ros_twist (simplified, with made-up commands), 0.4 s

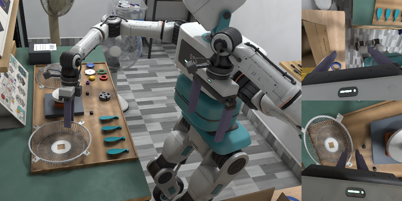R 579 -161 44, 11 19 -98, -49 -84 -22, 30. L 281 279 307, 0 0 -100, 0 -100 0, 128. Base. Camera 788 803 865, -42 -70 -58, -89 45 10

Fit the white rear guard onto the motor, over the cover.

right_twist: {linear: {x: 0.000, y: 0.001, z: -0.004}, angular: {x: 0.02, y: 0.00, z: 0.00}}
right_gripper: {position: 0.000}
left_twist: {linear: {x: 0.000, y: 0.000, z: 0.000}, angular: {x: 0.00, y: 0.00, z: 0.00}}
left_gripper: {position: 0.128}
cmd_vel: {linear: {x: 0.000, y: 0.000}, angular: {z: 0.000}}
